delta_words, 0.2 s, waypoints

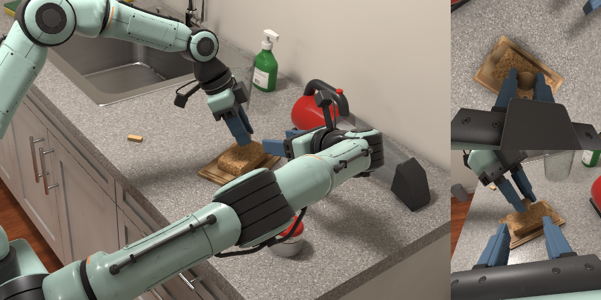R 141 662 1028, -54 43 73, 80 0 59, 50. L 74 704 1116, 47 88 -7, -15 0 -99, 28. Camera 794, 3 56 83, 100 -5 0

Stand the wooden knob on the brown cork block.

R right 0 L left 1 down 17 close 9
